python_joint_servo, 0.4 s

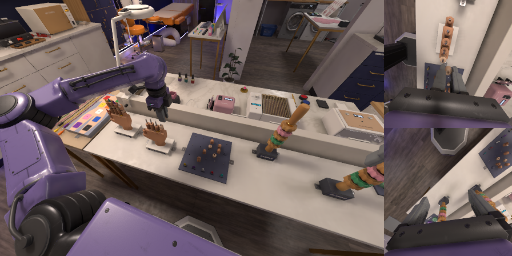R joints 168 69 57 117 66 155 -166, 320 -300 395, 0 0 -100, 50 87 0, 94. L joints 119 65 75 112 -36 -117 -2, 456 275 220, 1 -1 -100, 100 5 1, 16. Torso joints 687. Base. Camera 123 26 619, 61 22 -76, 34 -94 0
right.servo_j([2.936, 1.209, 0.992, 2.038, 1.155, 2.699, -2.905])
right.gripper.move(0.094)
left.servo_j([2.071, 1.130, 1.307, 1.952, -0.621, -2.044, -0.031])
left.gripper.move(0.016)
torso.move(0.687)
base.move(0.000, 0.000, 0.000)

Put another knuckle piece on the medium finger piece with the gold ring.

right.servo_j([2.939, 1.210, 0.990, 2.038, 1.153, 2.701, -2.908])
left.servo_j([2.080, 1.249, 1.321, 1.997, -0.592, -2.132, -0.044])
left.gripper.move(0.011)
